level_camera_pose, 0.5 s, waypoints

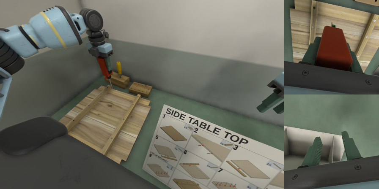R 408 264 201, 0 100 1, 100 0 -9, 40. L -196 288 496, 1 100 1, 91 0 -43, 42. Base. Head 25 45. Camera 529, 0 71 71, 100 0 0
R602566300500600501600500491040 L451572374501600501591500457042 B500500500 E500500

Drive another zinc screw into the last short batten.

L494570386503600506591499457032
